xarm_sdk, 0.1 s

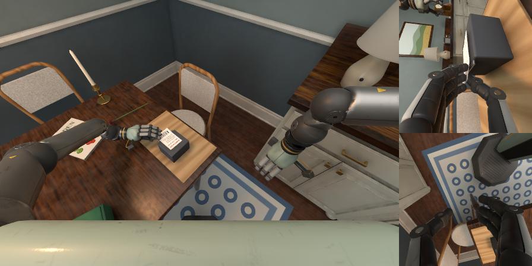R 347 -265 953, -4 6 -100, -59 80 7, 49, tips 0 -34 145, 23 33 146, 0 32 146, -23 33 146. L 562 212 854, 5 -98 -17, -2 16 -99, 0, tips 0 8 144, 23 -3 145, 0 -5 147, -23 -3 145. Base. Head 0 55. Camera 127 0 1497, 57 0 -82, 0 -100 0
right.set_servo_cartesian([346.8, -264.6, 953.5, 176.2, 0.2, -143.7])
right.set_gripper_position(329)
right.move_thumb(0.0, -34.3, 144.8)
right.move_index(23.0, 32.9, 146.3)
right.move_middle(0.0, 32.2, 146.2)
right.move_ring(-23.0, 32.5, 146.1)
left.set_servo_cartesian([561.8, 212.0, 854.0, -99.5, -0.5, -176.8])
left.set_gripper_position(0)
left.move_thumb(0.0, 8.3, 144.2)
left.move_index(23.0, -3.3, 145.5)
left.move_middle(0.0, -4.9, 147.2)
left.move_ring(-23.0, -3.0, 145.1)
base.move(0.0, 0.0, 0.0)
head.move(0.0, 55.0)

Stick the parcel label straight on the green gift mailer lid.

right.set_servo_cartesian([346.9, -264.4, 953.6, 176.3, 0.2, -143.7])
right.set_gripper_position(330)
right.move_thumb(0.0, -34.7, 144.9)
right.move_index(23.0, 33.2, 146.3)
right.move_middle(0.0, 32.5, 146.2)
right.move_ring(-23.0, 32.8, 146.1)
left.set_servo_cartesian([570.9, 222.1, 863.3, -99.6, -0.4, -176.7])
left.move_thumb(0.0, -2.0, 139.3)
left.move_index(23.0, 0.0, 143.9)
left.move_middle(0.0, 4.1, 143.6)
left.move_ring(-23.0, -0.1, 143.9)
base.move(-0.1, 0.1, 0.0)
head.move(0.1, 55.0)
